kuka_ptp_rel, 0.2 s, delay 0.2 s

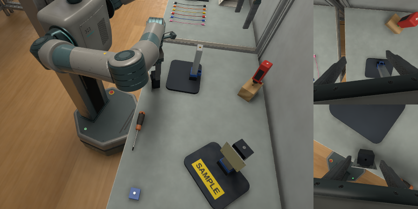R joints 108 12 -99 120 -78 77 69, 426 30 112, 0 0 -100, 59 -81 0, 92. L joints 115 28 -100 48 -75 106 -135, 747 333 322, 0 0 -100, 43 -90 0, 128. Torso joints 605. Base. Camera 712 -632 850, -22 52 -83, 92 40 1

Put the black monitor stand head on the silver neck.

R: PTP_REL {A1 -1.66, A2 -0.25, A3 -1.50, A4 0.46, A5 -2.49, A6 -0.95, A7 0.90}
